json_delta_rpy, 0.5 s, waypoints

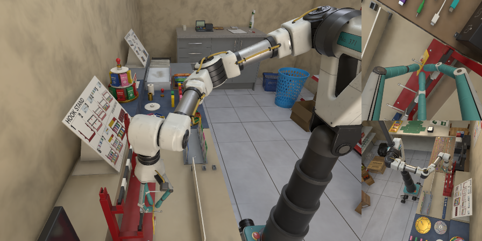R 596 108 163, 2 1 -100, 100 0 2, 9, tips 0 -12 200, 9 6 200, -9 6 199. Base. Camera 531 526 760, -5 -83 -55, -100 6 0

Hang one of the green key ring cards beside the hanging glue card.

{"arm": {"position": {"x": -107.6, "y": -179.1, "z": 6.5}, "rotation": {"roll": -0.1, "pitch": -1.2, "yaw": -0.5}, "grip": 0.18, "thumb": {"thumb_x": 0.0, "thumb_y": -10.7, "thumb_z": 0.0}, "index": {"index_x": 10.0, "index_y": 5.2, "index_z": -0.2}, "middle": {"middle_x": -9.5, "middle_y": 5.1, "middle_z": -0.2}}}
